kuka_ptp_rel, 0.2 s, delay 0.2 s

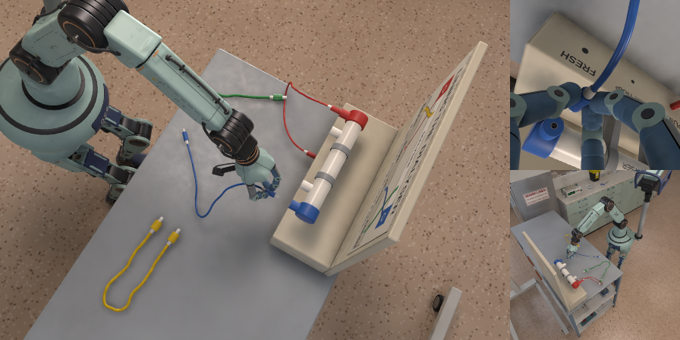R joints 20 22 93 5 30 -97, 579 -217 171, 43 -16 -89, 29 96 -4, 5, tips 0 -21 145, 2 1 145, -7 1 147. Torso joints 256. Base. Camera 518 -580 1393, 2 31 -95, 98 16 7

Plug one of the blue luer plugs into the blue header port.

PTP_REL {A1 0.05, A2 0.19, A3 -0.32, A4 0.05, A5 0.16, A6 -0.08}
GRIP(20.1)
SET_thumb({thumb_x 0.0, thumb_y -3.0, thumb_z 2.0})
SET_index({index_x 3.0, index_y 1.5, index_z 4.0})
SET_middle({middle_x -3.0, middle_y 2.0, middle_z 4.0})
